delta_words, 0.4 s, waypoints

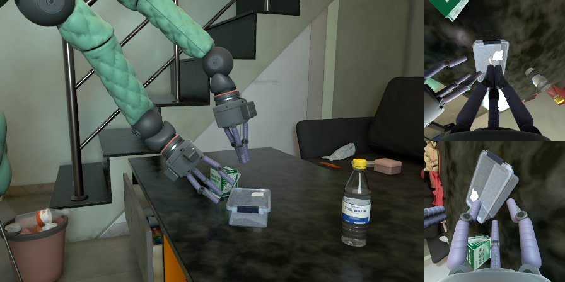R 21 280 827, 74 66 -13, -47 37 -80, 54. L 80 207 859, 27 96 -5, 90 -24 36, 2. Camera 807, 0 19 98, 100 0 0

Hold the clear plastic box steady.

R right 20 down 27 near 5 tipleft 1 close 8 L right 7 down 40 near 2 close 2
